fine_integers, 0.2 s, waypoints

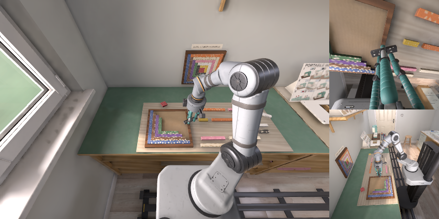R 456 -4 879, 0 0 -100, 83 -56 0, 32. Base. Head 0 50. Camera 16 169 1519, 64 0 -77, 0 -100 0
45593,-391,87853,-27755,-14707,-18,3204,0,0,0,6,8811

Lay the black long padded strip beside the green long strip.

45290,4910,87953,-24746,-19277,104,2466,-1,5,0,2,8811
